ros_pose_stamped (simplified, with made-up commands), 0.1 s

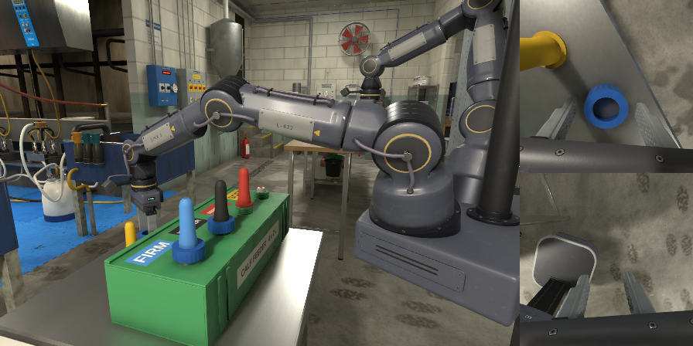R 422 -219 256, 0 0 -100, 41 -91 0, 42. L 609 488 26, 0 0 -100, 100 -2 0, 73. Base. Camera -215 736 382, 77 -59 -23, -61 -79 0
right_pose: {position: {x: 0.4220, y: -0.2191, z: 0.2562}, orientation: {x: 0.978, y: 0.207, z: 0.002, w: 0.000}}
right_gripper: {position: 0.0420}
left_pose: {position: {x: 0.6088, y: 0.4884, z: 0.0257}, orientation: {x: -0.712, y: -0.702, z: 0.000, w: 0.000}}
left_gripper: {position: 0.0730}
base: {forward: 0.0000, left: 0.0000, turn_left: 0.000}

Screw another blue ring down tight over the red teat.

right_pose: {position: {x: 0.4220, y: -0.2190, z: 0.2562}, orientation: {x: 0.978, y: 0.207, z: 0.002, w: 0.000}}
left_pose: {position: {x: 0.6094, y: 0.4877, z: 0.0254}, orientation: {x: -0.713, y: -0.702, z: 0.000, w: 0.000}}
left_gripper: {position: 0.0440}
base: {forward: 0.0001, left: 0.0000, turn_left: 0.000}
